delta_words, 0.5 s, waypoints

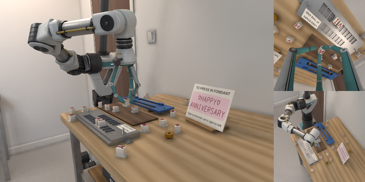R -44 171 734, 0 98 19, -68 -14 72, 26, tips 0 -19 199, 17 10 200, -17 9 199. Camera 268, -1 19 98, 100 4 0

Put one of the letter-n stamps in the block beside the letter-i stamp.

R left 74 down 24 near 99 tipaway 3 cw 8 tipleft 2 close 3t500500500i497500500m502500500
